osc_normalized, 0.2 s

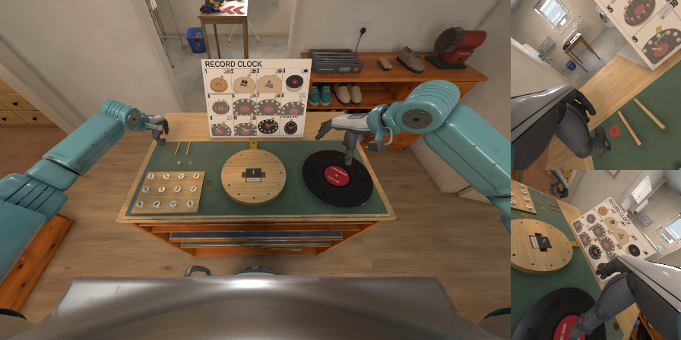R 464 -230 176, 0 0 -100, 86 51 0, 96, tips 15 -12 123, 21 106 124, 4 106 125. L 626 364 57, 1 0 -100, -100 -6 -1, 16, tips 17 -25 106, 17 -69 108, 6 -43 74. Base. Head 0 55. Camera 121 0 551, 57 0 -82, 0 -100 0

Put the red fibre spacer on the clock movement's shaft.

[0.000, 0.000, 0.000, 0.000, 0.000, 0.000, -1.00, 0.000, 0.000, 0.000, 0.000, 0.000, 0.000, 0.000, 0.000, 0.000, -0.029, -0.016, -0.123, 0.000, 0.000, 0.000, 0.67, 0.000, 0.000, 0.000, 0.000, 0.000, 0.000, 0.000, 0.000, 0.000, 0.000, 0.000, 0.000, 0.000, 0.000]
